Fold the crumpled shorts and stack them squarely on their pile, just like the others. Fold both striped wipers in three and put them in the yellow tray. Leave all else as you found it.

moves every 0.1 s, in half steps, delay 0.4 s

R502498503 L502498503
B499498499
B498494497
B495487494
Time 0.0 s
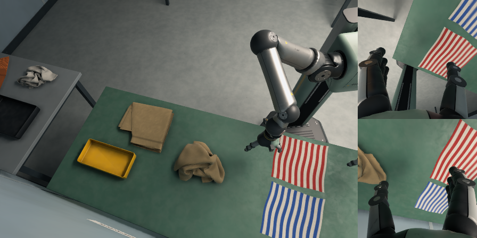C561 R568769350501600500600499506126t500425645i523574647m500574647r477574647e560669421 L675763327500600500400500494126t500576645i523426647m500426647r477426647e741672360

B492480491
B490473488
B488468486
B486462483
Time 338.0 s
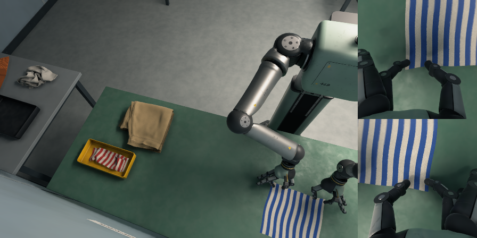C561 R591810314489590457403500523030t500475645i523603629m500523647r477596635e533706357 L636810296480590461411500545030t500525645i523401632m500477646r477398629e712705299

hold
Rr500504496
Rr500504496
hold
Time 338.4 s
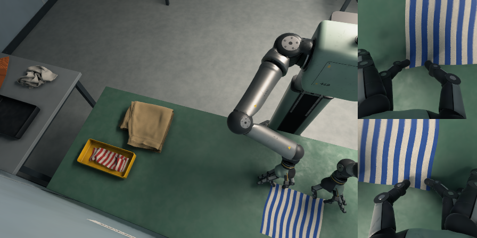C561 R592811315490589456403500523030t500475645i523603629m500523647r477595635e534707357 L637811297479589460411500546030t500525645i523401632m500477646r477398629e712706299

R500496500r500502498
L499498503
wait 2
R499502503r500505495 L498502501
R499506503503500501500 L497506499502500499500
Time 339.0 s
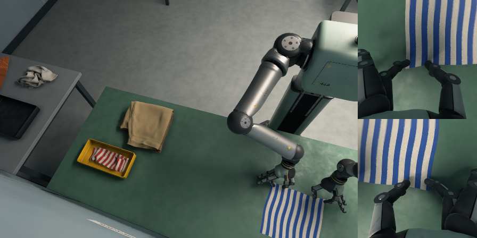C561 R592811314490589456403500523030t500475645i523603629m500523647r477599633e534707357 L637811297479589460411500546030t500525645i523401632m500477646r477398629e712706299

R499512503504500500500 L497510499503500498500
R500514500504500500500 L496512498503500498500
R500510500 L496510498
R501506502502498499500 L497506499502500499500
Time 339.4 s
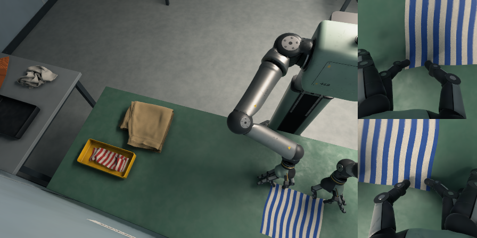C561 R591811314490589456403500523030t500475645i523603629m500523647r477597634e534707357 L636812297479589460411500546030t500525645i523401632m500477646r477398629e712706299

L500506500
R499504503502500499500
Lt500502501
Rt500499501 Lm500501501
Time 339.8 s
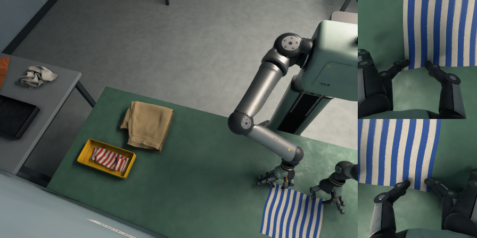C561 R592814314490590458403500523030t500476645i523603629m500523647r477598633e535708356 L635814297480590462411500546029t500524644i523401632m500477646r477398629e711707299

Rt500500501m500498500 Lt500500501i500497497
R501504502t500504501m500495500 L500506500t500497501m500504501
R504504502 L498506501m500505500
R504504502t500504500m500495500 L497508502t500496500
R501504502t500505500m500495500 L497508502t500495500m500506500
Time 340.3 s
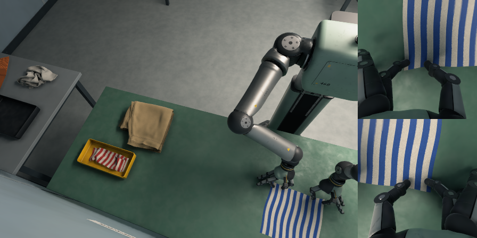C561 R592814314491591459403501523029t500476644i523603629m500523647r477598633e534708357 L635814297480591462411500546029t500523644i523401632m500477646r477398629e711707299

R501504502t500505500m500495500 L498508501t500496500m500505500
R504504502m500495500 L498506501t500496500m500505500
Rt500505500m500495500 L497508502t500496500m500505500
R501504502t500505500m500495500 Lm500505500
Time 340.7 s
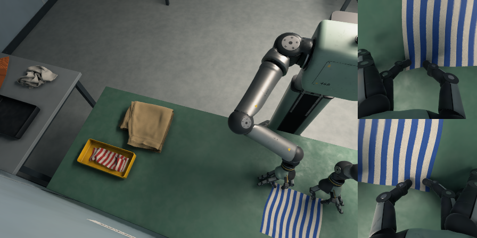C561 R593814314491591458403501523020t500480645i523603629m500518647r477598633e535708356 L635813297480591462411499546022t500520644i523401633m500480647r477398629e710707299

R501504502t500505500m500494500 L499506503t500497501m500504500
R503504501t500505500m500494500 L498506504t500497501m500504500
Rt500505500m500494500 Lt500497501m500505500
Rt500505500m500494500 Lt500497500
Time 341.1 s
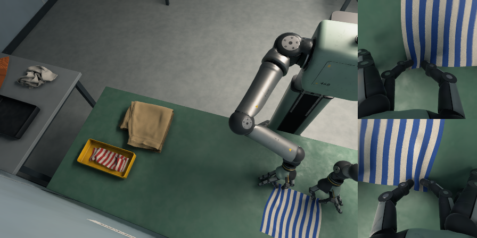C561 R593814314491591458403501523011t500483645i523603629m500512647r477598633e535708356 L634814297480591462411499546013t500516644i523402633m500485646r477398629e709707299

Rt500505500m500494500 Lt500496500m500505500
Rt500506500m500494499 Lm500505500
Rt500505499m500497498 Lm500505500
Rt500513494i500497502m500481490r500503497 Lt500496500m500505500
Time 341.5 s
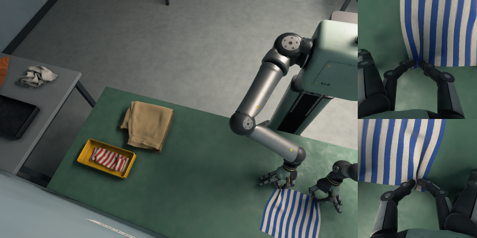C561 R594814314491591459403501523001t500487645i523603629m500506647r477598633e536708356 L633813298480590462411499546005t500512644i523402633m500490646r477398629e708708299

Rt500523488i500494505m500466479r500501499 Lt500495500m500506499
Rt500530482i500494505m500457467r500497502 Lm500506499
R498506504i500494505r500496503 Lt500495498m500509496
R500500512i500494505m500458468r500496503 L508504509t500484492i500499499m500525486r500504504
R505496523i500493505r500498501 L511498519t500474485i500502501m500538473r500506505
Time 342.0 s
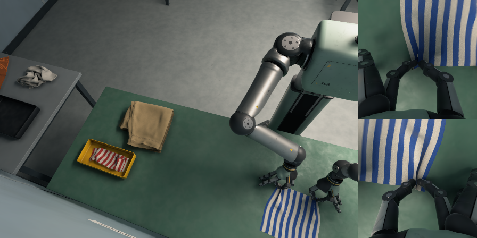C561 R594814314491591458403501523000t500488646i523602630m500506648r477598634e536708355 L633813298480590462411499546000t500511645i523402633m500494647r477398629e708708299

R509494534i500493504r500499500 L516498535t500471483i500504504m500541469r500506505
R514494543t500527484i500493504m500460471 L518496545i500505504r500506505
R517496548t500522489i500493504m500467480r500501499 L520496551502500499500t500474485i500504503m500537473r500506505
R518496552503500501500t500516493i500493504m500476487r500502499 L519498554t500479489i500505503m500531480r500507505
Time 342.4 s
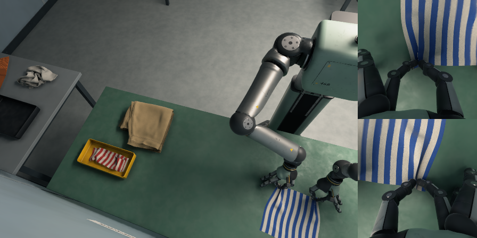C561 R594814314491591459403501523000t500489646i523595636m500505648r477590639e536708355 L633813298480590462411499546000t500511646i523402633m500494647r477398630e708708299

R518498552i500493504 L518500552t500486493i500505503m500523487r500507505
R517500551t500516493i500493503m500476487r500504497 L518500552m500522488e488510503
R518500552 L519500554501500497500i500504502r500504502e487514501
R518498552502500499500 L517498555i500504502r500501500
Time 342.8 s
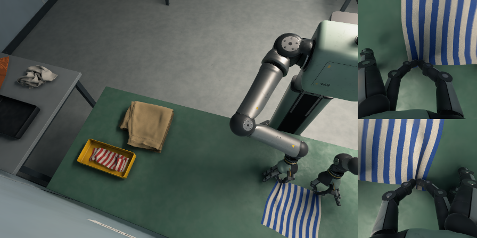C561 R597813322491591459403500523000t500489646i523586641m500505648r477584643e537710356 L637813307480591463411499546000t500510645i523408638m500495647r477405636e710709299

R516498553 L517498555502500499500i500504502r500501500
R516498553r500505497e527514491 L517498555i500504502r500504502
R518500552e539506479 L518500552i500504502r500506503
R517500551e549500473 L518500552502500499500i500504502
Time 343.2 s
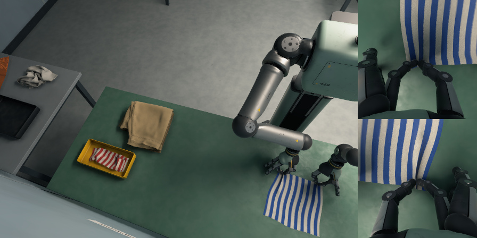C561 R601813333491591460403500523000t500488646i523578645m500505648r477585643e540714355 L641813318481591464411500546000t500510645i523413641m500495648r477412641e708712300

R515500544503500501500e550492470 L516500549r500504502
R512500539e549490473 L513500544i500502501r500504502
R508498533e543492478 L509500534e463524509
R506498525e533494485 L506500525t500483492m500526485e463510504
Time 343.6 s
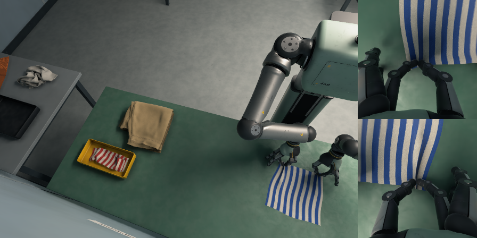C561 R605813345492592461403501523000t500488646i523577645m500505648r477586642e546717353 L645813330481592464411499546000t500510645i523418644m500495648r477416643e706718302

Re518496491 L504500514t500481490i500501500m500530481e478502502
R501500506 Lt500478488m500533478e494500501
Lt500476486i500501500m500536474
Lt500474485m500539471
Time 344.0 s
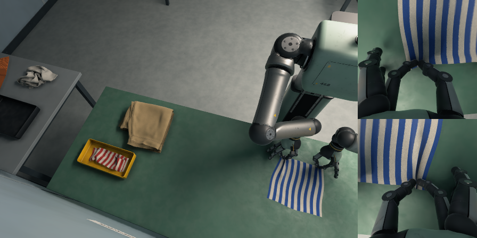C561 R608813353492592462403501523000t500488646i523577645m500505648r477588641e556716347 L648813339481592465411499546000t500510645i523421645m500495648r477419644e700724304

Lt500473484m500540469
hold
Lt500477486r500502501
R501496502 L499496503502498499500
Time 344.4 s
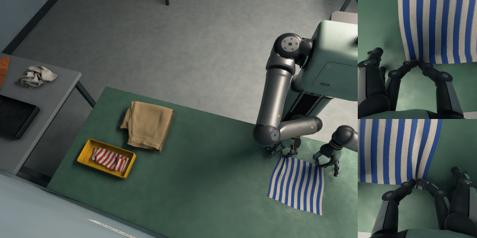C561 R608813355491592462403500523000t500488646i523577645m500505648r477588641e559715346 L648813340481592465411500546000t500509645i523422645m500495647r477420644e697725305

R497490499506502499500e480476498 L500490500506498499500e509476488
R497482495511500495500e462456500 L497482495512500497500e519450477
R495474489519500493500t500517492m500474486e443448507 L494474490517500494500e522434470
R493472488524500493500t500516492m500476487e429450515 L491470489524500493500e529436475
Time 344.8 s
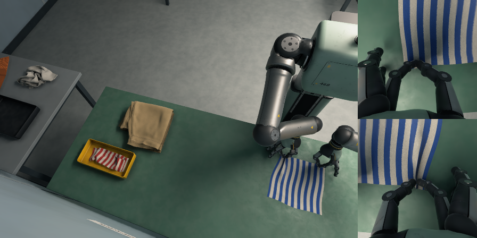C561 R608813355491592462403500523000t500488646i523577645m500505648r477588641e559715346 L648813340482592465411500546000t500506643i523423645m500497647r477420644e697725305

R491472485526500489500t500518491i500501500m500472484e426452524 L491470485527500491500t500480488i500503501m500535473r500503501
R491474482528500488500i500500501m500474485 L490472480529500490500t500486491i500507503m500527481r500506502
R491476477530500488500t500517492m500474486 L491476477529500490500t500492495i500507503m500518488r500507503
R491480477530500488500t500520490i500499500m500470482 L491480477530500491500t500499499i500507503m500509495r500507503
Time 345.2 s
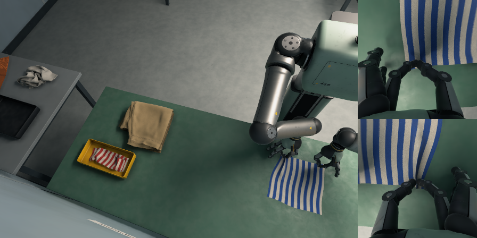C561 R607810353493595470403501523000t500488646i523577645m500505648r477588641e552708346 L648810338485595473411499545000t500506643i523422645m500496647r477422645e698717301

R488484477529500490500t500517492m500474486 L490484476531500490500t500503500i500501500m500503498r500502500
R488486477529500490500t500516493m500476487 L490486476530500488500t500503500i500491496m500502498r500492496
R488490477529500490500 L491490477529500490500i500486494r500486494
R489492478529500490500 L491492477529500490500i500485493r500485493
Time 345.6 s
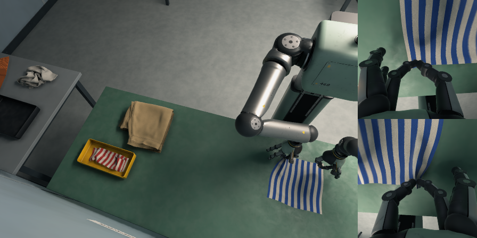C561 R605804349501599490403504524000t500488646i523578646m500505648r477588641e539699351 L646804335492599492411497545000t500506643i523428647m500495647r477427647e705706298

R489494478529502490500 L491494477529500490500i500489494m500503499r500489495
R488496477529502490500 L490496476529500490500i500493496r500493496e465484493
R487502475529500490500 L491500473529500490500t500505501i500483488m500498501r500483488e453476491
R487506475529500490500 L490504471529500490500t500503501
